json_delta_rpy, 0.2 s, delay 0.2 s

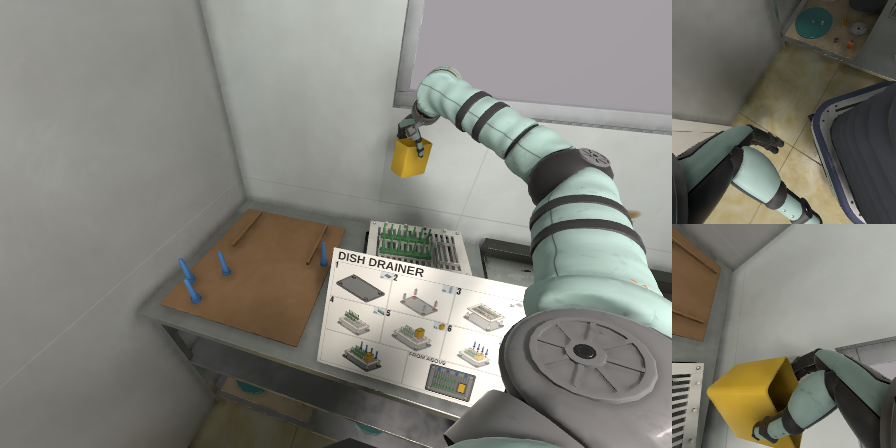R 562 -587 1201, -3 -35 -94, 100 -9 1, 52, tips 13 2 105, 18 67 105, 4 68 105. L 87 275 537, -56 -40 -72, -67 -29 68, 81, tips 13 10 103, 18 -89 104, 3 -90 105. Base. Head -31 38. Camera 82 -46 1500, 65 -41 -64, -52 -85 2

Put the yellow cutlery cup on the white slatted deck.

{"right": {"position": {"x": -37.1, "y": -16.2, "z": -7.7}, "rotation": {"roll": 0.1, "pitch": 0.4, "yaw": 8.0}, "grip": 0.47}, "left": {"position": {"x": -0.4, "y": -0.1, "z": 0.2}}}
